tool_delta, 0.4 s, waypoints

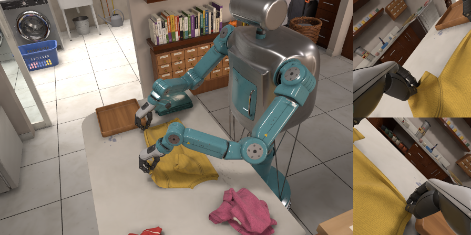R -218 862 1054, -4 100 -1, -93 -4 -36, 0, tips 16 42 123, 21 57 125, 4 56 124. L -164 838 758, -5 100 0, 100 5 2, 0, tips 12 -44 122, 23 -52 124, 3 -55 125. Base. Camera 899, -4 61 79, 100 7 0

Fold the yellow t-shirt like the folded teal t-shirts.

R499494493497500500500t502523489i499483493m501493497 L505517482502500489500t506477488i497516492m502510495 B500500500
